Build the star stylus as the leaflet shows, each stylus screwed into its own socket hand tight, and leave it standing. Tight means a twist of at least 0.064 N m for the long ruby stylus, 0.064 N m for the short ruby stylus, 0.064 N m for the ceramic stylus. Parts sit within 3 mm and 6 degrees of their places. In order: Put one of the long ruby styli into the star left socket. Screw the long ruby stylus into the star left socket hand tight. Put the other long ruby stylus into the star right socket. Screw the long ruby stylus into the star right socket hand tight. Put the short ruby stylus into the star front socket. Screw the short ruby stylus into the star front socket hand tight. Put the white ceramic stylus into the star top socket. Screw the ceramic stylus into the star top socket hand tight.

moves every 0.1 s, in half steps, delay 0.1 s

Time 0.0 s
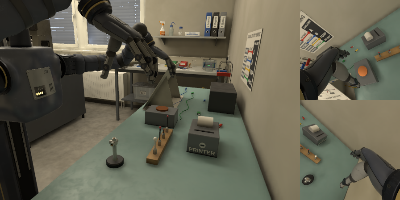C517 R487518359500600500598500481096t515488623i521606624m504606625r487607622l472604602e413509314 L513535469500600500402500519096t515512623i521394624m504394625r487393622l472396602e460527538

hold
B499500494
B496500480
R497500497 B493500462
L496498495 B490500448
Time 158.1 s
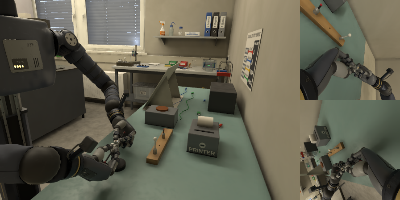C517 R473578374518500598547588491003t514538624i524555625m506558626r490540562l479539556e374539315 L476578389480499402417447517003t515464624i524447625m506444625r490457556l478458551e442564517

R502502499521500612500t504515494l500500498
R502500499521500607500t506516495i499497499m499490496r500501497l500500498
R502500499519500599500t508516495m500490495l500501498
R502502499516500583500m500488494
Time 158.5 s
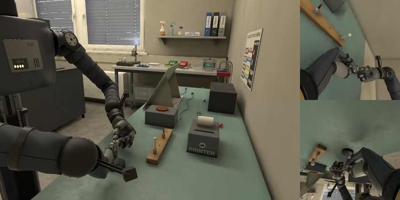C517 R473578374519501598466594505002t511539624i523552625m506559626r491540559l479540553e395530323 L476578389480499402417447517003t515464624i524447625m506444625r490457556l478458551e442564517

R500500500513500557500t509514495r499501499l500501499
R497500499506500527500
hold
R499500498t509512496r500501499l500501499
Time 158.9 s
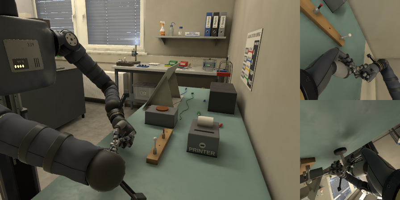C517 R473578374518502598429570512000t511541623i523551624m507561627r490542557l479541552e408531337 L476578389480499402417447518003t515464624i524447625m506444625r490457556l478458551e442564517

R500500500502500499500
hold
Rt506507498i499500500m499492497
Rt500501500i500501500m500499500
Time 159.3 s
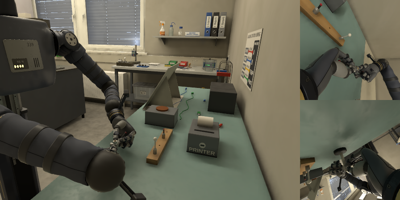C517 R473578373518501598429570512000t511541623i523551624m507561627r490542556l478542551e408531337 L476578389480499402417447518003t515464624i524447625m506444625r490457556l478458551e442564517

Rt500499500m500501500l500499501
R499500498499500498500t499497500i500503500m500502500
R500500500498500488500t499496500i500504500m500503499
R500500500494500469500t500492500i501511501m500505499r500499502l501500501e467492457
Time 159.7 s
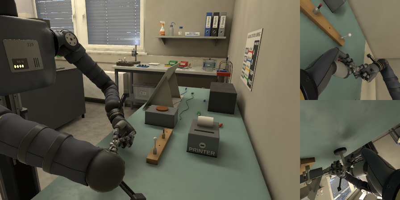C517 R473578373518501598430570512004t512539624i523552624m506564627r490542556l478541552e408531336 L476578389480499402417447518003t515464624i524447625m506444625r490457556l478458551e442564517

R499500498489498447500t502493500i501512501m500504498r500499504l501499504
R499500498484498422500i500510501m500500499l500499503
R499500498483500404500t503497500i500503500m500497499r500499506l501498503e405504429
R497500499480500394500m500496500l501498503
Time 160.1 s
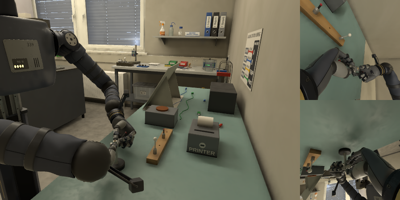C517 R473578374518501598462592505019t513531624i524564625m506568626r490541560l478540555e397530324 L476578389480499402417447518003t515464624i524447625m506444625r490457556l478458551e442564517

R499498498479500402500t501499501i500499500r500499505
R500498500486500430500r500500502l500500502
R500500500493500463500r500500502 L501506502
R502500499497502486500l500501501
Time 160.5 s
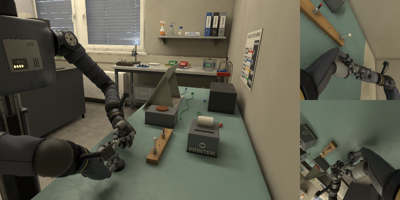C517 R473578373518501598529596494019t514530624i524564625m506564626r490540565l479538558e379535316 L476578389480499402417447518003t515464624i524447625m506444625r490457556l478458551e442564517

hold
R501500502500500500500l500500501
Rl500500501
R498500501500502500500t501506500i500496501m500494500
R493500499500512500500
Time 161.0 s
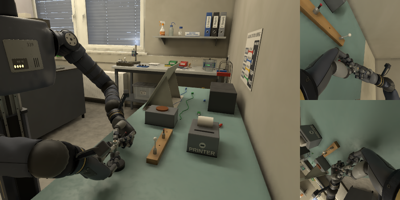C517 R473578373518501598535593492019t514530625i524564625m506564626r490540566l479539559e377536315 L476578389480499402417447518003t515464624i524447625m506444625r490457556l478458551e442564517

R490502499500516500500t500506500i500495500m500494500
R493500499500510500500t500506499i500493499m500494499
R498500501502504503500t500506499i500493499m500499499
R500500500503502510500t500500499i500494500
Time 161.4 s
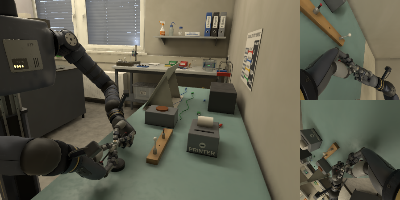C517 R472578373526501597534593489007t515536625i524558626m506558626r490540566l479539560e373535313 L476578389480499402417447517003t515464624i524447625m506444625r490457556l478458551e442564517

R500500500504500516500t500507498i499498499m500495498e513486499
R500500500506500524500t501514495i498496497m500491496r500500497l501501498
R502500499509500529500t502517494i498495497m499491496
R500500500510500531500r500500497l501500497
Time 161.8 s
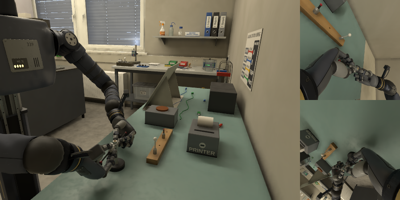C517 R472578373527501596523597492005t515537624i524556625m507558626r490540566l479539559e376533313 L476578389480499402417447518003t515464624i524447625m506444625r490457556l478458551e442564517

R500500500509500532500t503514495r500500497l500500497
R500500500509500532500r500500497
R502502499509500532500r500500497l500500498
R500502500509500532500r500500497l500501498
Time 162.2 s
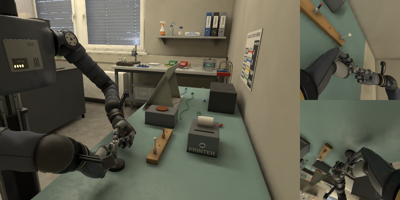C517 R472578373527501596499600499003t513538624i524555625m505558625r490540561l479540555e381531315 L476578389480499402417447518003t515464624i524447625m506444625r490457556l478458551e442564517

R500500500509500532500t505514495m500491496l500501498
R500502500511500533500t506517494i498494498m500490496r500501497l500501498
R500500500510500531500t507519493i498493497m500489495l500501498
R500500500509498532500t508520492m500488494e532492516
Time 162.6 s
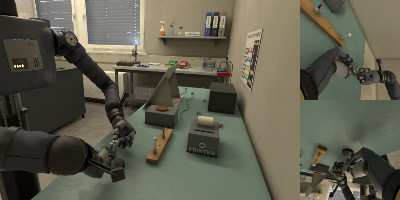C517 R472578373527501596475597506002t512538624i523554625m506558625r490540558l479541553e387531318 L476578389480499402417447518003t515464624i524447625m506444625r490457556l478458551e442564517

R500500500509500532500m500487494r499501499l500501499
R502500499509500532500
R502500499510500531500t510519493r499501499
R502500499511500533500
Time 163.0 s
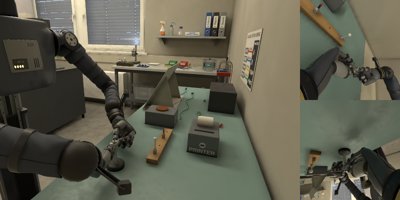C517 R472578373526501596452587512002t510539623i523553624m507559626r490542557l478542551e394530322 L476578389480499402417447518003t515464624i524447625m506444625r490457556l478458551e442564517

R500500500509500529500t512519493m498485493r500502499
R500498500504500516500
hold
R499500498t513519492
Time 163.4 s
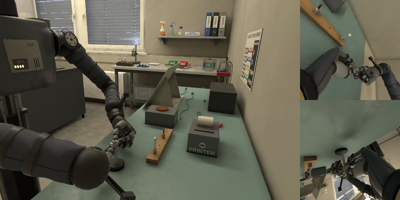C517 R472578374526501597437576516001t510540623i523553624m506559626r490543556l478542551e399531327 L476578389480499402417447518003t515464624i524447625m506444625r490457556l478458551e442564517

hold
Rt509512496i499496499m500490496
Rt499503499i500499500m500497499
R500500500500500500500t497499500i500501500m500501500
R500500500499500498500t497498500i500503500m500502500
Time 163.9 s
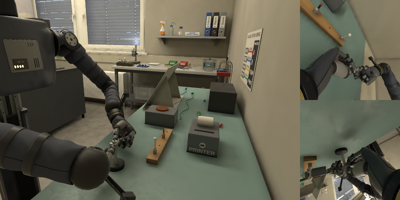C517 R472578373526501597437576516002t514540624i524553625m506560627r490543556l478542551e399531327 L476578389480499402417447518003t515464624i524447625m506444625r490457556l478458551e442564517

R500500500498500492500t498497500i500504500m500503500
R500500500493500474500t499494500i500506500m500504499r500499501l500500501
R499500498488500454500t502493500i500508500m500504498r500498504l501498503e456492463
R499500498483500436500t503494501m500501499r500499503l501497504
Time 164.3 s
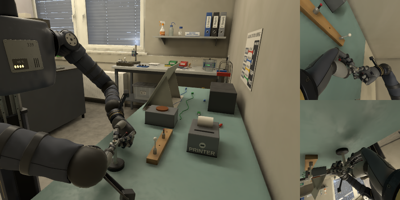C517 R472578373526501597444582514010t511536624i524557625m506564626r490543556l478542551e397531325 L476578389480499402417447518003t515464624i524447625m506444625r490457556l478458551e442564517

R499500498477500426500t503496501i500504501r500498506l500499504
R498500501477500421500t502498500i500501501m500498500r500499504l500500503
R498500501478500420500r500500504l500500503
R500500500477500421500t501500500r500500502e436520481
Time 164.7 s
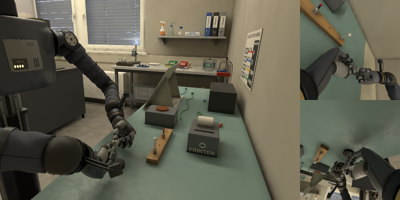C517 R472578373526501597494600500020t514530624i524564625m506565625r490541562l478540556e383531316 L476578389480499402417447518003t515464624i524447625m506444625r490457556l478458551e442564517

R499500498479500429500r500500502l500500502
R499500498485500449500r500500502
R500502500491502468500r500500502l501500501
R502502499497502486500
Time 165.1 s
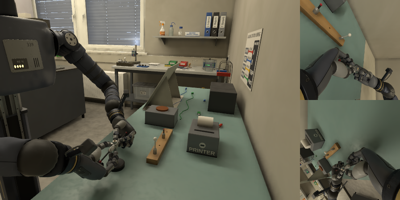C517 R471578373526501597544589487019t515530624i524564625m506564625r490541565l478540559e371536313 L476578389480499402417447518003t515464624i524447625m506444625r490457556l478458551e442564517

hold
R502500499 Lt501486495m500509496
hold
R501500502498498501500
R499498503490490503500
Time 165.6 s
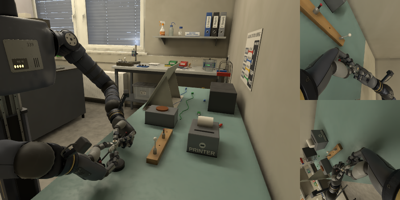C517 R472578373527501596550586485019t515530624i524564625m506564625r490541566l479540559e370538313 L476579389480499402417447518003t515464624i524447625m506444625r490457556l478458551e442564517

R499498503487488505500t500505500i500495500m501495500
R501500502490492503500
Rt500505500i500494500m500495500
Rt500505500i500494500m500495500
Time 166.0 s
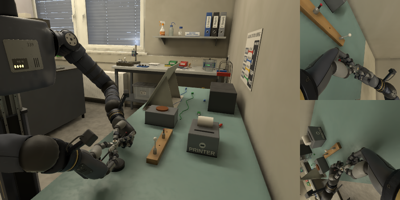C517 R471578374520508598549585482012t515533624i524560626m507560625r490541566l479540559e372535313 L476579389480499402417447518003t515464624i524447625m507444625r490457556l478458551e442564517

Rt500505500i500494500m500495500
Rt500500499i500499500m500495500
Rt501506498i499496499m500498499
Rt502515495i498493497m499495497r500500498l500500498
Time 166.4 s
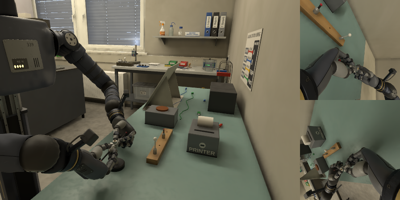C517 R471578374520509598549585482007t515535625i524557626m507556626r490541566l479540559e372535313 L476579389480499402417447517003t515464624i524447625m507444625r490457556l478458551e442564517

Rt502519493i498490496m499493495r500500497
Rt501516494i498492496m499494496l501500497
R500500500t502516495i498491497m500493497r500500497
R500500500t502516495r500500497l501501498
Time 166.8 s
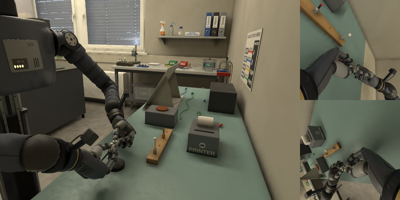C517 R471578374520509598549585482003t515537624i524556625m506556625r490541563l479540557e372535313 L476579389480499402417447517003t515464624i524447625m507444625r490457556l478458551e442564517

R500500500500500504500i497490497l500500498
R500500500501500511500t502516494i497490496m499492496r500500497l500500498
R501500502504502516500t502517494l500500498
R501500502506502524500r500501497l500501498
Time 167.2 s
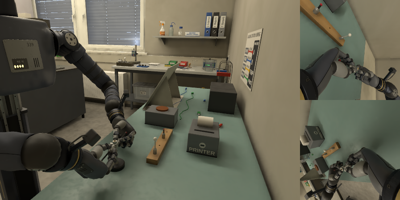C517 R471578374520509598544588483003t515538624i524556626m506556625r490540560l479540554e373534313 L476579389480499402417447517003t515464624i524447625m507444625r490457556l478458551e442564517

R500500500508502530500t503518493l500501498
R500500500506502531500i498490496m500491496r500501498l500501498e526478501
R500500500506502531500i497489496
R500500500507502533500r499501499l500501499
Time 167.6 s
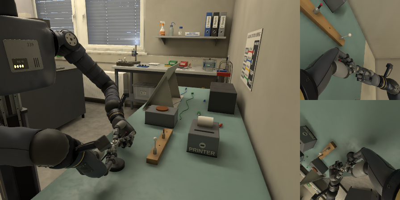C517 R471578374520509598523596487002t513538624i525555626m506556625r490541557l478541552e378531313 L476579389480499402417447517003t515464624i524447625m507444625r490457556l478458551e442564517

R500500500507502533500t505518493r499501499
R500500500507502533500t506518493m499490495
R500500500507504533500t508520492m499489494r500501499
R500500500507504533500
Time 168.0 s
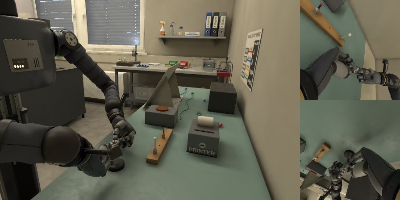C517 R471578374520509598499600491002t511538624i524554625m506557626r490542556l478542551e384529315 L476579389480499402417447518003t515464624i524447625m507444625r490457556l478458551e442564517

R500500500507502533500t510520492i498491496
R500502500507502533500m500488494
R500502500509502532500
R500500500508502530500
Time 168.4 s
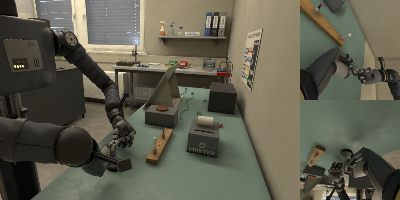C517 R471578374521509597474596497000t510539623i524552625m505557625r490543556l478542551e390528318 L476579389480499402417447518003t515464624i524447625m507444625r490457556l478458551e442564517

R500500500506502531500t512519492
R500500500507502533500
R499500498507502528500t509512496i498495498m500492496
R499502498504502516500t502502500i499499500m500498500
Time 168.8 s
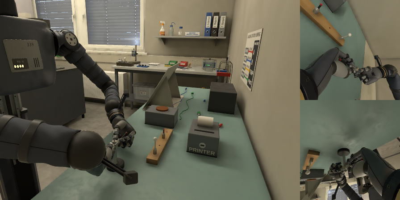C517 R472578374520509598452588502000t509541623i524552625m505557625r490543556l478542551e396528323 L476579389480499402417447518003t515464624i524447625m507444625r490457556l478458551e442564517

R499502498504502503500t501498500i500501500m500501500e500498500
R497502499510510494500t501497500i500503500m500502500e482508487
R497502499514516488500t502496500i500505500m500503499
R497502499504510470500t502494500i500508500m500505499r500500501l500500501
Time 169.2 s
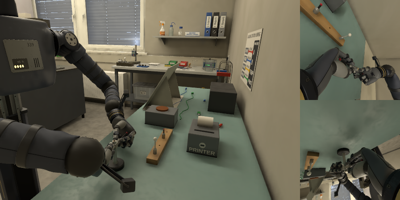C517 R471578374525503597451587510004t508537623i524553624m505559626r490543556l478542551e396528323 L476579389480499402417447518003t515464624i524447625m507444625r490457556l478458551e442564517

R498500501491504455500t504493501i500511500m501506499r500498504l501498503
R500498500484502447500t504495501m501504500r500499503l501497504
R500500500482500444500t504497501i500504500m501501500r500498506l500499503
R500500500481500442500i500500501r500499505l500499502e452506479
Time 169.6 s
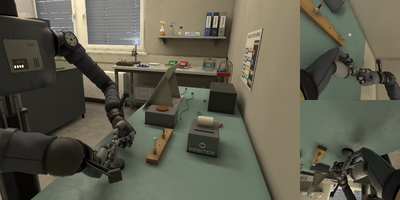C517 R471578374529500596484599505019t513531624i524564624m506565625r490541559l479540554e385531317 L476579389480499402417447518003t515464624i524447625m507444625r490457556l478458551e442564517

R500500500483500445500r500500504l500500502
R500500500487500457500r500500502
R500500500492502473500t501500500r500500502l500500502
R502500499496502489500
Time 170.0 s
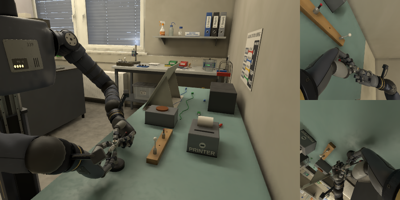C517 R471578374528500596520598494019t514530624i524564625m506564625r490541564l478539556e376533313 L476579389480500402417447517003t515464624i524447625m507444625r490457556l478458551e442564517

Rr500500502l500500502
R500502500500500500500
R500500500l501500502
R499500498497502502500
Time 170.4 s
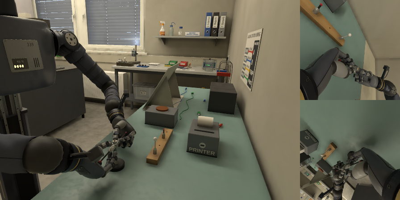C517 R471578374529500596523597493019t515530624i524563625m506564625r490540566l478539558e375534313 L476579389480499402417447518003t515464624i524447625m507444625r490457556l478458551e442564517

R498500497489510504500
R498498497484516504500t500504500i499495500m500496500
R499498498490510503500
Ri500494500m500496501
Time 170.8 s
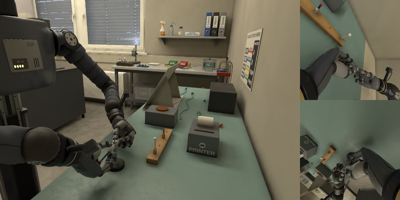C517 R471578373536508593521596483015t515532624i524561626m506562625r490540566l479539560e374530311 L476579389480499402417447517003t515464624i524447625m507444625r490457556l478458551e442564517

Rt500504500i500494499m500496500
Ri500494500m500495500
Rt500504500i500498500m500495500
Rt500499500i499500500m500495500
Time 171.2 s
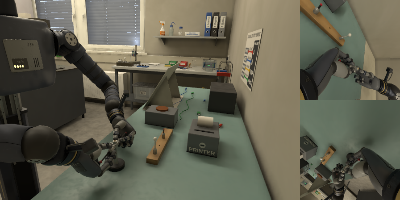C517 R471578373536509593520597483007t515535624i524556626m506557625r490540566l479539560e374529311 L476579389480499402417447517003t515464624i524447625m507444625r490457556l478458551e442564517

Rt500505499i499496499m500498499
Rt501512496i498492497m500496497r500500497l500500498
Rt502516494i498490496m500495496
Rm500494497r500500497l501500497
Ri498491497m499493497r500500497
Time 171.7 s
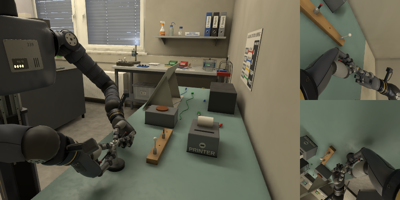C517 R471578373536509593520597483004t515536624i524555626m506556625r490540564l479539558e374529311 L476579389480499402417447517003t515464624i524447625m507444625r490457556l478458551e442564517

R499500498502500503500r500500497l501501498
R499500498503502510500t501514496r500500497l500500498
R502500499506502515500r500500497l500500498
R502500499510502522500
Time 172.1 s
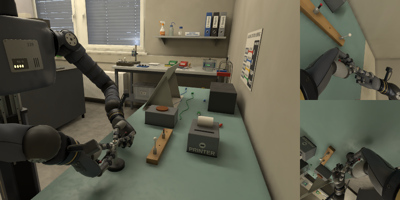C517 R471578373536509593515598485004t515537624i524555626m505555625r490540561l479540555e374529311 L476579389480499402417447517003t515464624i524447625m507444625r490457556l478458551e442564517

R500500500511502528500r500501497l500501498e524488505
R500500500512502530500
R500500500512502530500
R500500500513502532500t504514495r499501498l500501498
